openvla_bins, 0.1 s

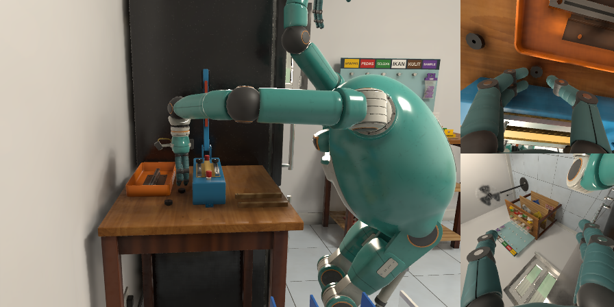R 391 -538 1329, 55 61 57, -74 67 -1, 126, tips 0 -75 146, 12 74 147, -12 74 147. L -161 84 1161, 0 98 21, -22 -20 95, 29, tips 0 24 145, 12 -22 147, -12 -22 146. Base. Camera 381, 1 -98 -21

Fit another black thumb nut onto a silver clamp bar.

128 128 128 128 128 128 255 128 128 128 128 128 128 128 128 128 128 129 128 128 128 128 59 128 128 128 128 128 128 128 128 128 128 128 128
